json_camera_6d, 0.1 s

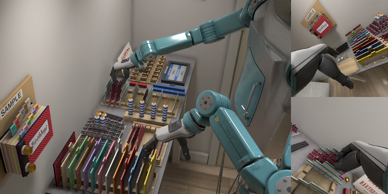R -122 -67 1713, -17 79 59, -95 -28 11, 7, tips 15 36 124, 23 58 125, 7 58 125. L 62 169 1068, -3 82 57, 100 2 2, 96, tips 15 12 123, 21 -106 124, 4 -106 125. Base. Camera 1016, 3 -82 -57
{"right": {"position": [-0.122, -0.067, 1.713], "rotation": [-0.252, 0.546, -0.799, -0.953, -0.282, 0.108], "gripper": 0.007, "thumb": [0.015, 0.036, 0.124], "index": [0.023, 0.058, 0.125], "middle": [0.007, 0.058, 0.125]}, "left": {"position": [0.062, 0.169, 1.068], "rotation": [-0.003, -0.574, 0.819, 0.999, 0.025, 0.021], "gripper": 0.096, "thumb": [0.015, 0.012, 0.123], "index": [0.021, -0.106, 0.124], "middle": [0.004, -0.106, 0.125]}, "base": [0.000, 0.000, 0.000]}

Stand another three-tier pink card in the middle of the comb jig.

{"right": {"position": [-0.122, -0.066, 1.714], "rotation": [-0.252, 0.546, -0.799, -0.953, -0.281, 0.108], "gripper": 0.006, "thumb": [0.015, 0.037, 0.124], "index": [0.023, 0.058, 0.125], "middle": [0.007, 0.058, 0.125]}, "left": {"position": [0.062, 0.169, 1.068], "rotation": [-0.003, -0.574, 0.819, 0.999, 0.025, 0.021], "gripper": 0.096, "thumb": [0.015, 0.012, 0.123], "index": [0.021, -0.106, 0.124], "middle": [0.004, -0.106, 0.125]}, "base": [0.000, 0.000, 0.000]}
